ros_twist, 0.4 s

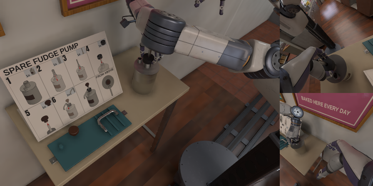R 476 148 356, -33 33 -89, 80 60 -8, 96, tips 15 -12 123, 21 106 124, 4 106 125, -13 107 122, -28 104 102. L 384 445 193, 1 0 -100, 82 58 0, 41, tips 17 -17 124, 23 -74 125, 5 -73 124, -10 -42 56, -22 -42 51. Base. Camera -247 801 796, 57 -31 -76, -34 -93 13

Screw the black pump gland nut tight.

right_twist: {linear: {x: 0.000, y: 0.000, z: 0.000}, angular: {x: 0.00, y: 0.00, z: 0.00}}
right_gripper: {position: 0.096}
right_thumb: {thumb_x: 0.000, thumb_y: 0.000, thumb_z: 0.000}
right_index: {index_x: 0.000, index_y: 0.000, index_z: 0.000}
right_middle: {middle_x: 0.000, middle_y: 0.000, middle_z: 0.000}
right_ring: {ring_x: 0.000, ring_y: 0.000, ring_z: 0.000}
right_little: {little_x: 0.000, little_y: 0.000, little_z: 0.000}
left_twist: {linear: {x: 0.001, y: 0.001, z: -0.007}, angular: {x: -0.01, y: 0.00, z: -0.54}}
left_gripper: {position: 0.026}
left_thumb: {thumb_x: -0.004, thumb_y: 0.000, thumb_z: 0.000}
left_index: {index_x: 0.000, index_y: 0.000, index_z: 0.000}
left_middle: {middle_x: 0.000, middle_y: 0.000, middle_z: 0.000}
left_ring: {ring_x: -0.002, ring_y: -0.003, ring_z: 0.000}
left_little: {little_x: 0.000, little_y: 0.000, little_z: 0.000}
cmd_vel: {linear: {x: 0.000, y: 0.000}, angular: {z: 0.000}}
